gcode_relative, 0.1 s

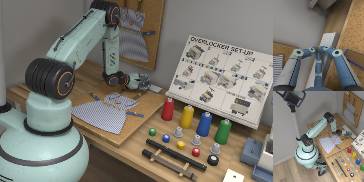R 608 -62 28, 83 -47 -31, -27 15 -95, 5, tips 0 -10 146, 9 5 146, -10 6 146. Base. Camera -525 -574 668, 78 40 -49, 50 -86 9

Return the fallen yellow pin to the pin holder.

G91 G1 X0.3 Y0.1 Z-0.3 A0.0 B0.0 C0.0 S0.0
